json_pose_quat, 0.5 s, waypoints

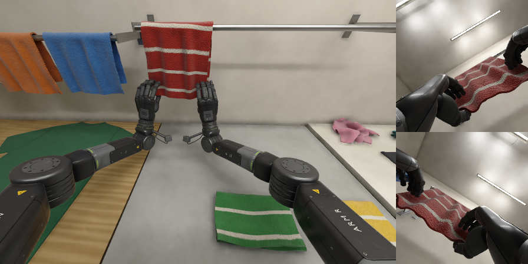R 719 -6 465, 88 15 45, -47 7 88, 33, tips 15 21 124, 21 69 125, 4 70 125, -13 70 122, -28 90 109. L 720 163 470, 86 -23 45, 47 3 -88, 33, tips 15 -21 124, 21 -69 125, 4 -70 125, -12 -72 122, -28 -69 109. Base. Head 0 30. Camera 148 1 680, 80 0 -60, 0 -100 0
{"right": {"position": [0.719, -0.006, 0.465], "rotation": [0.596, 0.308, 0.423, 0.609], "gripper": 0.033, "thumb": [0.015, 0.021, 0.124], "index": [0.021, 0.069, 0.125], "middle": [0.004, 0.070, 0.125], "ring": [-0.013, 0.070, 0.122], "little": [-0.028, 0.090, 0.109]}, "left": {"position": [0.720, 0.163, 0.470], "rotation": [0.567, -0.286, 0.439, -0.636], "gripper": 0.033, "thumb": [0.015, -0.021, 0.124], "index": [0.021, -0.069, 0.125], "middle": [0.004, -0.070, 0.125], "ring": [-0.012, -0.072, 0.122], "little": [-0.028, -0.069, 0.109]}, "base": [0.000, 0.000, 0.000], "head": [0.001, 0.520]}

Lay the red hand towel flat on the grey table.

{"right": {"position": [0.716, -0.006, 0.465], "gripper": 0.019, "thumb": [0.015, 0.028, 0.124], "index": [0.021, 0.061, 0.125], "middle": [0.004, 0.060, 0.125], "ring": [-0.013, 0.059, 0.122]}, "left": {"position": [0.717, 0.164, 0.471], "gripper": 0.017, "thumb": [0.015, -0.030, 0.124], "index": [0.021, -0.060, 0.125], "middle": [0.004, -0.060, 0.125], "ring": [-0.012, -0.060, 0.122], "little": [-0.028, -0.058, 0.109]}}
